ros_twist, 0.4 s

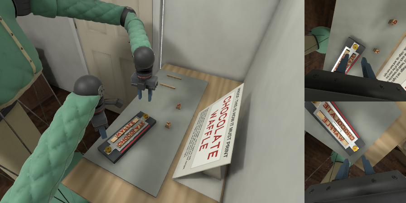R 487 -140 175, 0 0 -100, 48 -88 0, 38. L 637 68 175, 0 0 -100, 96 -28 0, 38. Base. Camera 697 -542 709, -3 74 -67, 100 5 1

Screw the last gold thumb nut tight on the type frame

right_twist: {linear: {x: 0.000, y: 0.000, z: 0.011}, angular: {x: 0.00, y: 0.00, z: 0.00}}
right_gripper: {position: 0.038}
left_twist: {linear: {x: 0.000, y: 0.001, z: 0.012}, angular: {x: 0.00, y: 0.00, z: 0.00}}
left_gripper: {position: 0.038}
cmd_vel: {linear: {x: 0.000, y: 0.000}, angular: {z: 0.000}}
